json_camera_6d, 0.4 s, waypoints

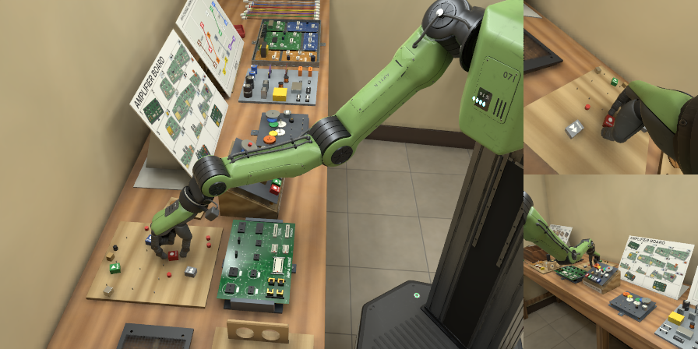R -201 179 1148, 3 82 57, -100 8 -5, 15, tips 15 26 124, 15 69 125, 7 43 72, -10 40 63. Base. Camera 894, -2 -77 -64
{"arm": {"position": [-0.201, 0.179, 1.148], "rotation": [0.088, 0.571, -0.817, -0.996, 0.077, -0.053], "gripper": 0.015, "thumb": [0.015, 0.026, 0.124], "index": [0.015, 0.069, 0.125], "middle": [0.007, 0.043, 0.072], "ring": [-0.010, 0.040, 0.063]}, "base": [0.000, 0.000, 0.000]}

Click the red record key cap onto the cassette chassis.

{"arm": {"position": [-0.201, 0.177, 1.147], "rotation": [0.102, 0.578, -0.810, -0.994, 0.087, -0.063], "gripper": 0.016, "thumb": [0.015, 0.025, 0.124], "index": [0.014, 0.069, 0.125], "middle": [0.007, 0.043, 0.074], "ring": [-0.010, 0.040, 0.065]}, "base": [0.000, 0.000, 0.000]}
